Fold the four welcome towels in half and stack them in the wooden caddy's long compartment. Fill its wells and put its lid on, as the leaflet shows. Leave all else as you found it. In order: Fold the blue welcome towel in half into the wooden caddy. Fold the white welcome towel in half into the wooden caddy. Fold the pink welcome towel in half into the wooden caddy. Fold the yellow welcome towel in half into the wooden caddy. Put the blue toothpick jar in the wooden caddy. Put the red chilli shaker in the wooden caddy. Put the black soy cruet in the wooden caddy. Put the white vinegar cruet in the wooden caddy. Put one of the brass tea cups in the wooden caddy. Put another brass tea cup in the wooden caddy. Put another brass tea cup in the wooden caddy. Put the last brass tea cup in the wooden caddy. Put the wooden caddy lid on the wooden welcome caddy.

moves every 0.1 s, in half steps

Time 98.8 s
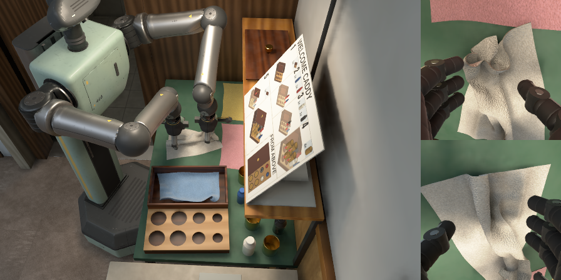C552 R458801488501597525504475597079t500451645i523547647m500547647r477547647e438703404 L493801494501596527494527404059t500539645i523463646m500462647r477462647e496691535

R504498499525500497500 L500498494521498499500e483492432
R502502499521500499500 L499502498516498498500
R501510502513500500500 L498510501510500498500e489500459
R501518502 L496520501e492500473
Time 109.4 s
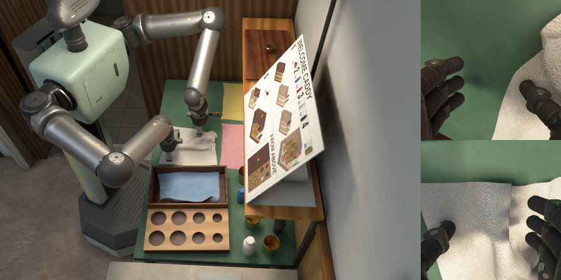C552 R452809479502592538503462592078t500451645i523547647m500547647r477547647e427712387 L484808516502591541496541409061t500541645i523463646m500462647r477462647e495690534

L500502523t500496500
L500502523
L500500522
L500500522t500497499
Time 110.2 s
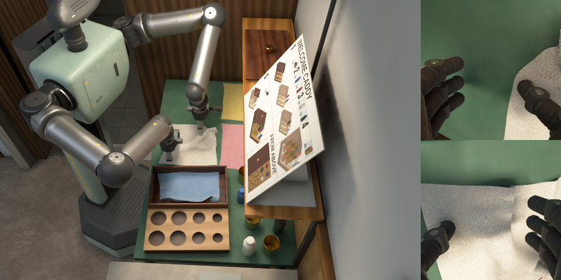C552 R452809479502592538503462592079t500451645i523547647m500547647r477547647e427712387 L484809524501591542496542409059t500539645i523463646m500462647r477462647e496690541

L500502517
L500502517
L500502517
L499502515
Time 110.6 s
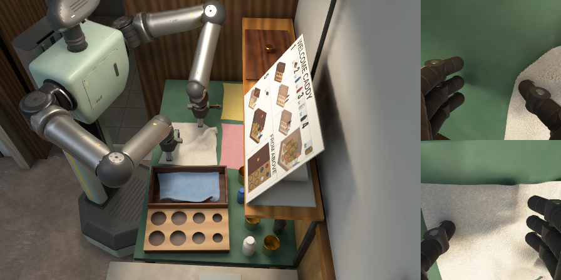C552 R452809479502592538503462592079t500451645i523547647m500547647r477547647e427712387 L485809526502591541496541409060t500540645i523463646m500462647r477462647e496689544

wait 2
Lt500498500
L498502505
hold
R497498499t500502500i500496500m500496500r500497500 L498498505t500496500i500503500m500504500r500504500
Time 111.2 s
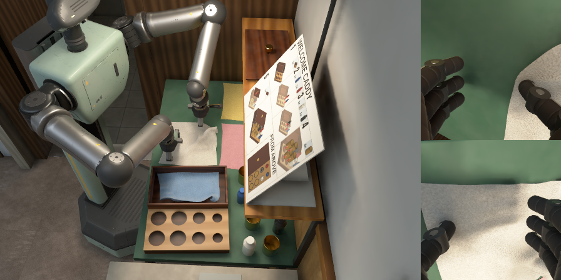C552 R452809479502592538503462592079t500451645i523547647m500547647r477547647e427712387 L485809527502591542496542409060t500540645i523463646m500463647r477462647e496689545

R497492499t500506500i500493500m500493500r500493500 L497490503t500493500i500505500m500505500r500505500
R498480501t500510500i500490500m500490500r500490500 L498478501t500495500m500505500r500505500
R498470501t500511500i500488500m500489500r500488500 L499466498t500495500i500505500m500505500r500505500
R496472501498500501500t500509500i500488500m500488500r500488500 L497464499499500498500t500495500i500505500m500505500r500505500
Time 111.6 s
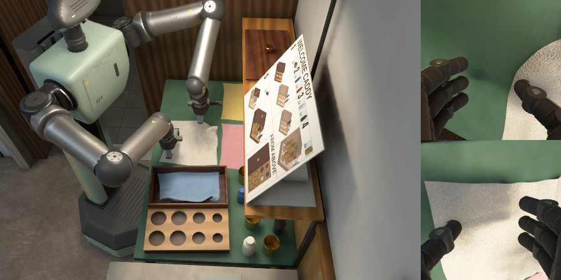C552 R452805479502592538504462592060t500459645i523537647m500537647r477537647e427710386 L485803527502591542496542409049t500535645i523468647m500468647r477468647e495687546

R496480501494500500500t500509500i500490500m500490500r500494500 L497468499496500500500t500495500
R498488505489500500500t500510500i500495500m500495500r500495500 L502476493490500502500t500495499i500502500m500503499r500503499
R499494509484502502500t500505500i500497500m500496500r500496500 L506478487485500501500t500499500i500501500r500502500
R499498513482502503500t500505500m500498500 L506482481485500501500t500497500i500501500m500502500r500502500
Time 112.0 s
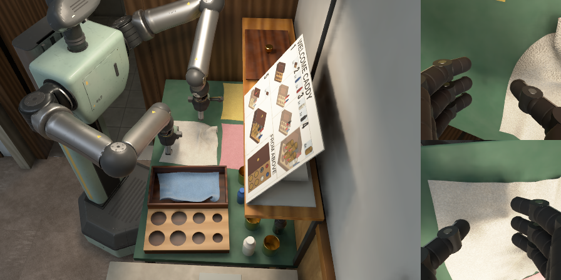C552 R452803480501595530505470595044t500467645i523530647m500530647r477530647e430706391 L485798525501594534496534406041t500531645i523470647m500472646r477471647e494682552

R496498517482500503500i500497500m500497500 L509484473485500501500t500499500m500500501r500501500
R496496518484500502500t500501500i500499500m500499500 L510486464485500501500m500500501r500500499
R495496521483502500500t500501500 L511486455485500499500r500499500
R495498526483502500500t500501500 L513488450485500499500m500500499r500499500
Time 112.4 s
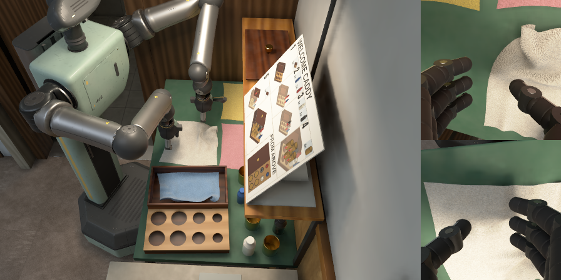C552 R452802484501599517505483598041t500469645i523528647m500528647r477529647e437702403 L488796517501597524495524403040t500530645i523471647m500472647r477472646e493681557

R495498527481500501500 L517490444485502501500e504512500
R495498527484500502500 L517494442485500501500e508522499
R495498527485502501500 L515496443487500500500e508520493
R494498524487502500500 L512496453489500500500e504510488
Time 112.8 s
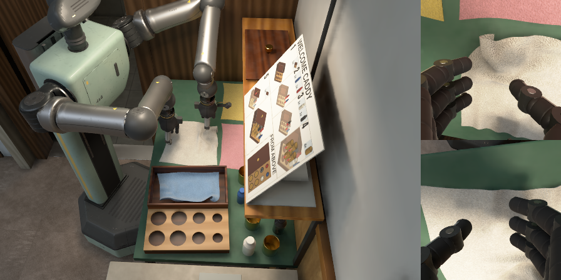C552 R451802490500600505506495600041t500469645i523528647m500528647r477529647e443700418 L493795505500599514495514401040t500530645i523471647m500472646r477472646e494684556

R493498515492500501500 L507496463491500499500
R495498510496500500500 L504498477
hold
hold
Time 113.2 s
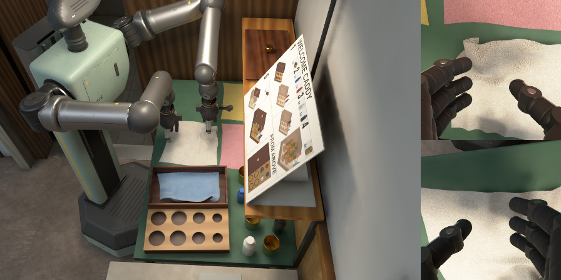C552 R451802492500600502506498600041t500470645i523528647m500528647r477529647e444699424 L494795501501599511495511401040t500530645i523471647m500472646r477472646e494684554

L497498499
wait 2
R501502502 L499502496498502501500
R504504505 L499508492
R507506508 L500512487496500500500
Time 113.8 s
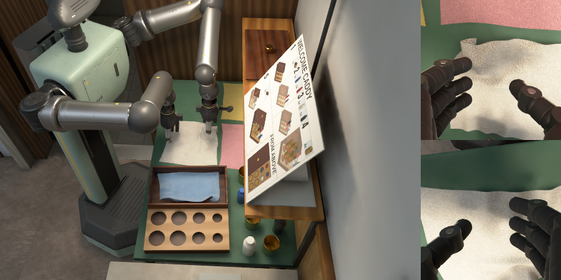C552 R451803493500600502506498600041t500470645i523528647m500528647r477529647e444700425 L494796500500599510494510401040t500530645i523471647m500472646r477472646e495685554

R510508509 L501516485496500500500
R511510511 L502522482494500500500
R511512513498502501500 L500526483494502500500
R508516510e504502522 L501526485494502500500
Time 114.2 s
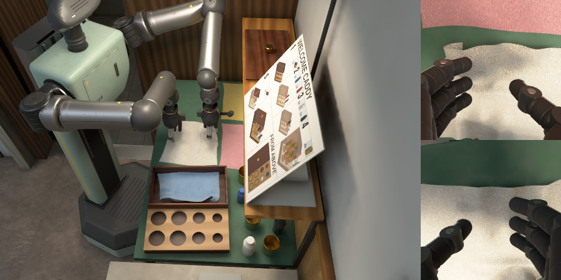C552 R454805495499600501507499600041t500470645i523528647m500528647r477529647e445702428 L495801496500600506493506400040t500530645i523471647m500472646r477472646e496688553

R505516507e503506514 L500528487494502500500
R501516504 L498528490494502500500
R498518501 L495528493e507530502
R497518499 L496526495e507532502
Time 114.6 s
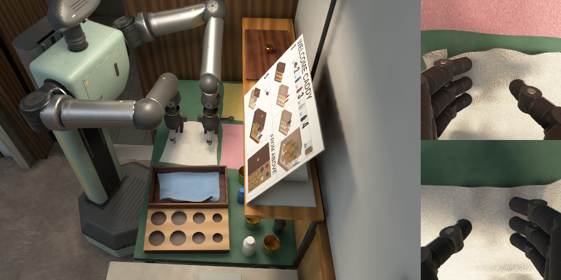C552 R455809496499600501507499600041t500470645i523528647m500528647r477529647e446703431 L495807494500600502492502400040t500530645i523471647m500472646r477472646e497694553

R497516499 L497524497e506530500
R497512499 L499516496e505524496
R497508499 L497510499e503514497
R497504499 L497506499e501506497
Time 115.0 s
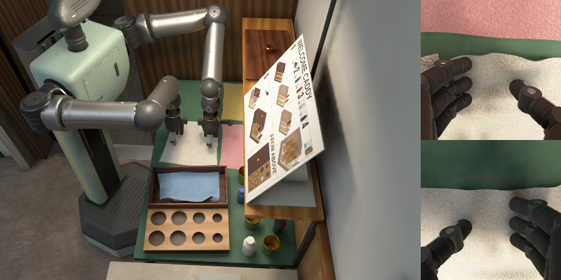C552 R455812496499600501507499600041t500470645i523528647m500528647r477529647e446705431 L495812494500600502492502400040t500530645i523471647m500472646r477472646e498698553

hold
hold
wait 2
R498500501 L497500499
R498502501 L497502499
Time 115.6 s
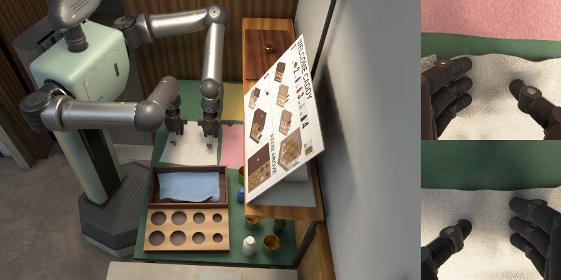C552 R455813496499600501507499600041t500470645i523528647m500528647r477529647e446706431 L495812493500600502492502400040t500530645i523471647m500472646r477472646e498699552

R497504499 L498502501
R497504499 L498502501
R497502499 L497502499
R497504499 L497504499
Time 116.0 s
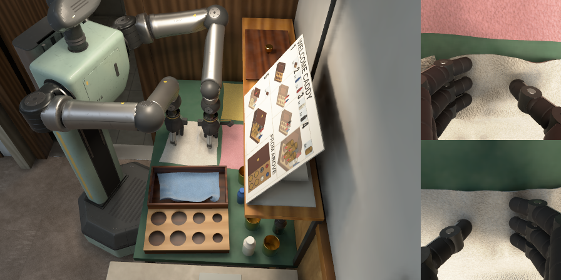C552 R455813496499600501507499600040t500470645i523528647m500528647r477529647e446706431 L495813494500600502492502400040t500530645i523471646m500472646r477472646e498699552

hold
hold
R497502499 Lt500501500
hold
Li500501500
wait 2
Lt500501501i500501501
R497502499499500498500
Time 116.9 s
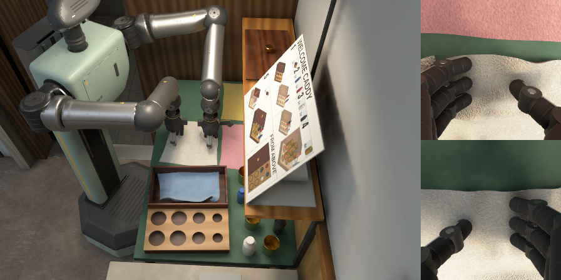C552 R455813496500600501507499600040t500470645i523528647m500528647r477529647e446706431 L495813493500600502492502400040t500530645i523471646m500472646r477471646e498699552

hold
R497504499
Li500501500
R497502499t500501500
hold
Rr500499499 Lt500502500
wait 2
Rt500504500i500497500m500496500r500497500 Lt500497500i500504500m500503500r500503500
Rt500505500i500495500m500495500r500496501 Lt500495500i500505500m500504500r500505500
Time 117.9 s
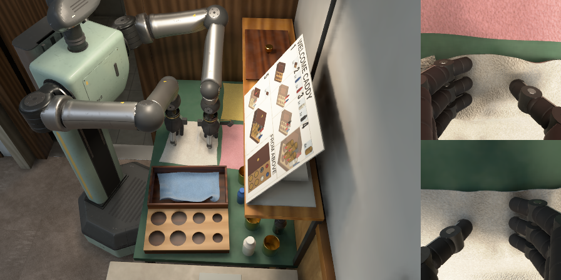C552 R455813496500600500507500600038t500471645i523528646m500527647r477527646e446706432 L495813494500600502492502400039t500530645i523471647m500473646r477472646e498699552

R497504499t500505500
Rt500505500i500495500m500495500r500496500 Lt500495500m500504500r500505500
R499502496498500501500t500505500i500495500m500495500r500495500 L497502499t500495500i500501500m500504501r500505500
Rt500505500i500495500m500495500r500495500 Lt500495500r500505500
